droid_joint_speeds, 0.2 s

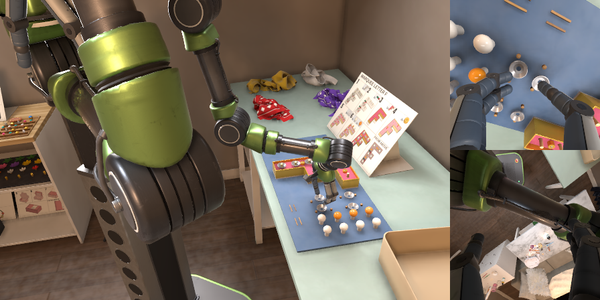R joints 29 79 128 20 115 -14, 234 -343 1599, 0 0 -100, 100 0 0, 126, tips 0 -75 146, 12 74 147, -12 74 147. L joints 12 5 78 -31 -108 -53, 428 348 860, 2 0 -100, -78 62 -2, 39, tips 0 29 145, 12 -27 146, -12 -27 147. Torso joints 791. Base. Camera 624 -626 1736, -42 71 -56, 89 45 -9

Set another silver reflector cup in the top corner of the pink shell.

[0.00, 0.00, 0.00, 0.00, 0.00, 0.00, 0.00, 0.000, 0.000, 0.000, 0.000, 0.000, 0.000, 0.000, 0.000, 0.000, -0.07, 0.01, -0.08, 0.04, 0.03, 0.10, 0.69, 0.000, 0.000, 0.000, 0.000, 0.000, 0.000, 0.000, 0.000, 0.000, 0.000, 0.000, 0.000, 0.00]
